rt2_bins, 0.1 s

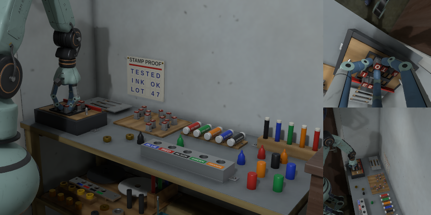R 293 199 86, -2 9 -100, -18 98 9, 25, tips 0 -20 146, 18 10 147, -18 10 147. Base. Camera -409 -1071 517, 65 70 -29, 74 -68 1

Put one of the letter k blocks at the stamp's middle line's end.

0 128 128 129 128 128 128 210 128 128 128 128 128 128 128 128 128 128 128 128
